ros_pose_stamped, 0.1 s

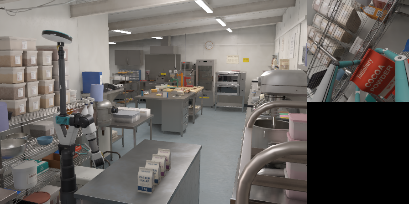R 390 147 262, 1 91 42, 0 42 -91, 94, tips 0 5 196, 62 34 200, -74 42 200. Base. Camera -2092 -1595 1199, 93 34 -16, 34 -94 0
pose: {position: {x: 0.3896, y: 0.1471, z: 0.2615}, orientation: {x: -0.540, y: 0.001, z: -0.003, w: 0.842}}
gripper: {position: 0.0941}
thumb: {thumb_x: 0.0000, thumb_y: 0.0047, thumb_z: 0.1961}
index: {index_x: 0.0619, index_y: 0.0342, index_z: 0.1996}
middle: {middle_x: -0.0742, middle_y: 0.0416, middle_z: 0.2000}
base: {forward: 0.0000, left: 0.0000, turn_left: 0.000}

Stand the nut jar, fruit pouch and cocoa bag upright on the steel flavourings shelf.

pose: {position: {x: 0.3895, y: 0.1127, z: 0.2628}, orientation: {x: -0.538, y: 0.000, z: 0.002, w: 0.843}}
gripper: {position: 0.0788}
thumb: {thumb_x: 0.0000, thumb_y: 0.0086, thumb_z: 0.1944}
index: {index_x: 0.0148, index_y: 0.0241, index_z: 0.1966}
middle: {middle_x: -0.0252, middle_y: 0.0278, middle_z: 0.2021}
base: {forward: 0.0000, left: 0.0001, turn_left: 0.000}
